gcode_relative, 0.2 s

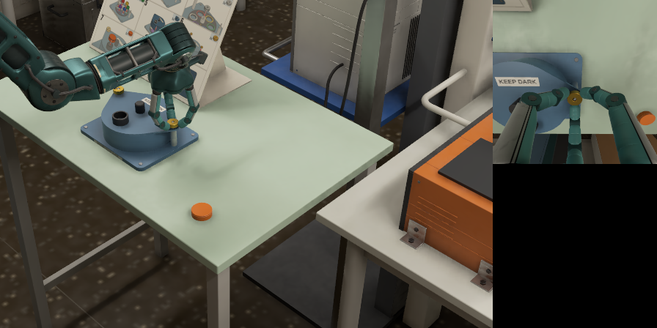R 541 75 957, 1 0 -100, -25 -97 0, 23, tips 0 -19 153, 16 9 153, -18 10 152. Base. Camera -87 -1269 1979, 41 68 -61, 86 -51 1

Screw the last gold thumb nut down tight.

G91 G1 X0.5 Y-0.3 Z-0.1 A-0.3 B0.0 C0.5 S4.5
M100 (thumb) 0.0 15.1 -6.3
M100 (index) -13.6 -6.9 -9.5
M100 (middle) 16.7 -9.2 -8.8
